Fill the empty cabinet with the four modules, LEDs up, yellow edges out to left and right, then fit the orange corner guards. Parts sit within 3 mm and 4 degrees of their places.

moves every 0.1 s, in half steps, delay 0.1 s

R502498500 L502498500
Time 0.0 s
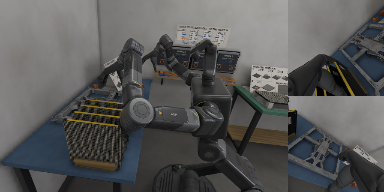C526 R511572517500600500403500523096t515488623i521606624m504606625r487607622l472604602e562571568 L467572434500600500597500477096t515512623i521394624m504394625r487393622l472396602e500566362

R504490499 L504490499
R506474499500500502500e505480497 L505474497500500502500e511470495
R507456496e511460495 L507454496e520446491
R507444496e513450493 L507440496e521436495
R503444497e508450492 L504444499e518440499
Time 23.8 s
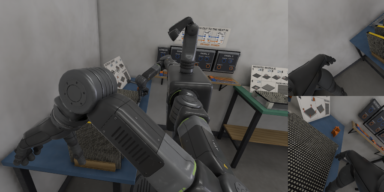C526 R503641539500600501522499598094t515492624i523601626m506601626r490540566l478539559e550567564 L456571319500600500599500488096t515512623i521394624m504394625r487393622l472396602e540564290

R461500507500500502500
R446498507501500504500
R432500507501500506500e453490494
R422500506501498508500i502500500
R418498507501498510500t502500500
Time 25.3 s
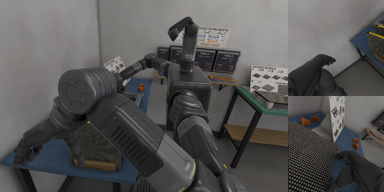C526 R450641545484599502518501598094t515492624i525600625m506601626r490540566l478539559e516565554 L455571319500600500599500488096t515512623i521394624m504394625r487393622l472396602e540564290

R480498503500500502500
R492498501i500500501
hold
hold
R498500500t501498499i500503500m500503500
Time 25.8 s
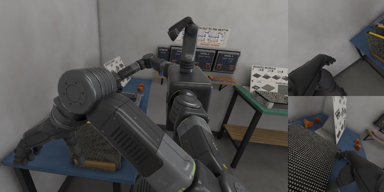C526 R447641545483598502518501598094t515492624i524601626m506601626r490540566l478539559e515565553 L455571319500600500599500488096t515512623i521394624m504394625r487393622l472396602e540564290

R496500503t501497499
R492500501i500503499
R488498502t501497499i500502499
R486498502
R484500502i500503499
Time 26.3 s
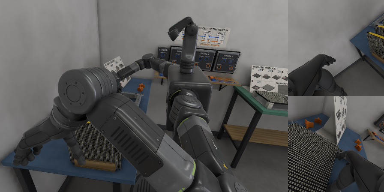C526 R445641545483598503518501598096t515489623i523601626m506604626r490540566l478539559e513565552 L455571319500600500599500488096t515512623i521394624m504394625r487393622l472396602e540564290

R486500502
R488500502i501505498
R490498501
hold
R496498503
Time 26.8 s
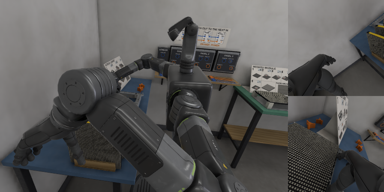C526 R442641545483599502518501598096t515489623i523603625m506604626r490540566l478539559e511565551 L455571319500600500599500488096t515512623i521394624m504394625r487393622l472396602e540564290

R498500502t501500500
hold
Rt502501500i502505498
Rt502500500i502506498m500501500
R498498502t502499499i502508497m500502499
R497498504t501499499
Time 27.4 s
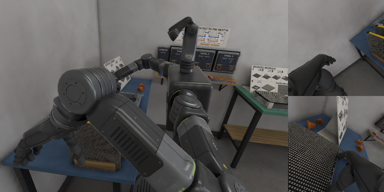C526 R442641545483599502518501598096t516489623i524606624m506605626r490540566l478539559e511566551 L455571319500600500599500488096t515512623i521394624m504394625r487393622l472396602e540564290

R497498504t502500500
R499500504t502502501
R498500502t504503501
Rt502503501i500502499
Ri500501499
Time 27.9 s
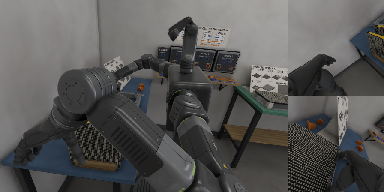C526 R441641546483598502518501598096t516490623i525608623m506606625r490540566l478539559e511566551 L455571319500600500599500488096t515512623i521394624m504394625r487393622l472396602e540564290

Ri499499500
Ri499499500
Rt501501500i500501500
R502500502t501502500
hold
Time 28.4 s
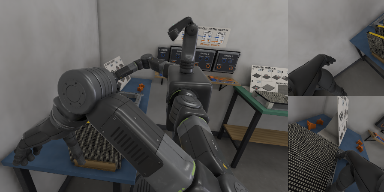C526 R441641546483598502518501598096t516491623i524604625m506606625r490540566l478539559e511566551 L455571319500600500599500488096t515512623i521394624m504394625r487393622l472396602e540564290

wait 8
Rt500501501
hold
hold
Rt499496500
hold
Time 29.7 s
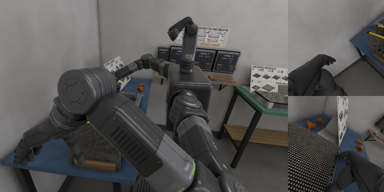C526 R442641546483598502518501598096t515489623i524605625m506606625r490540566l478539559e511566551 L455571319500600500599500488096t515512623i521394624m504394625r487393622l472396602e540564290

Rt499496499
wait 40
R504492501
R506486501
R510470501
R510460501
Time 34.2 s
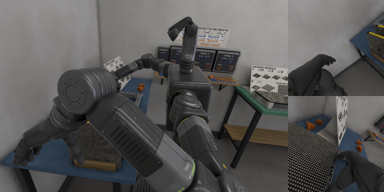C526 R443638546483599503518501598096t515488623i524605625m506606625r490540566l478539559e513564552 L455571319500600500599500488096t515512623i521394624m504394625r487393622l472396602e540564290

R508456501
R506466501
R502480500500498500500
R500492500
hold
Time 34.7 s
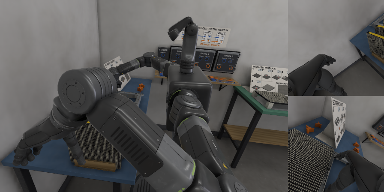C526 R444631546483598502517501598096t515488623i524605625m506606625r490540566l478539559e515562553 L455571319500600500599500488096t515512623i521394624m504394625r487393622l472396602e540564290

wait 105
R503486490t500511502i500494501m500493501
R503472477t500516502i500488501m500488501
R505452459498500498500t500515501i500490500m500487500
R507440445497498496500t500510500i500494499m500489500
R507432430497498496500t500509500i500493499m500488500e478468483
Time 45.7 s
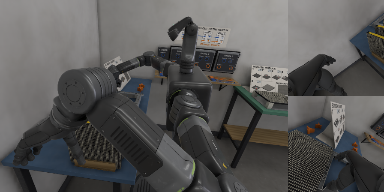C526 R445624540483599502518501598073t515504625i524592626m506593625r490540566l478539559e513559552 L455571319500600500599500488096t515512623i521394624m504394625r487393622l472396602e540564290

R507434420497498496500t500512500i500490500m500488500e471464476
R508440410497498496500t500510500i500490500m500488500e463448467
R509446404496498497500t500502500i500490500m500495500e461428453
R511456402495498495500t500502500i500496500m500496500e460424445
R511458402497498494500t500498500m500499500e461426437
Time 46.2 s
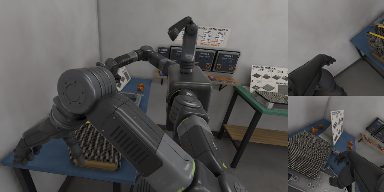C526 R447609517486599499516503599047t515516625i524578626m506577626r490540566l478539559e504544542 L455571319500600500599500488096t515512623i521394624m504394625r487393622l472396602e540564290

R511456400497498496500t500506499i500497499m500496499r500500499e462432430
R511456400497498496500t500502500i500497500m500499500r500501500e468434428
R511458402495498495500t500506499i500497499m500497499r500500499e472444429
R511458402495498495500t500499500i500499500m500501500r500500501e477442422
R511458402496498497500t500499500e479452422
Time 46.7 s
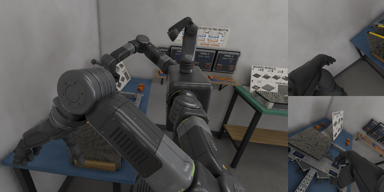C526 R449598490490599497514505599039t515520624i524574625m506574625r490540565l478539559e496527523 L455571319500600500599500488096t515512623i521394624m504394625r487393622l472396602e540564290

R511456402497498496500i500501500e485452417
R511458402496498497500i500501500e489456415
R511458402496498497500e491464414
R511464400496498497500
R511470400497498496500
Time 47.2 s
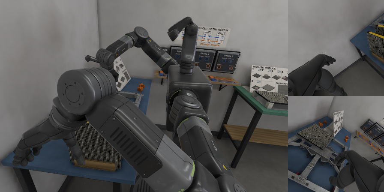C526 R452587463493600494513507599042t515519624i524575625m506575625r490540566l478539559e493517502 L455571319500600500599500488096t515512623i521394624m504394625r487393622l472396602e540564290

R510480398497498496500
R512490395496496497500
R512496395496496497500e473530421
R512498395496498497500e466552424
R511500402497498496500e472554423
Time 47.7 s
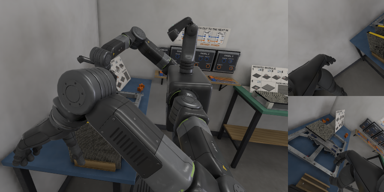C526 R455583435497600492511509599042t515519624i524575625m506575625r490540566l478539559e486523481 L455571319500600500599500488096t515512623i521394624m504394625r487393622l472396602e540564290

R510500410497498496500
R507498432
R506498455498500498500
R503498479
hold
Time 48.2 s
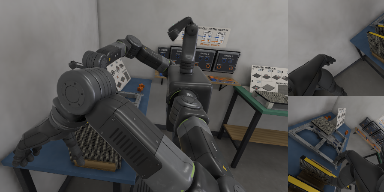C526 R457583416500600490510510599042t515519624i524575625m506575625r490540566l478539559e485528466 L455571319500600500599500488096t515512623i521394624m504394625r487393622l472396602e540564290

hold
hold
R502508500498498502500
R502520500
R502534502
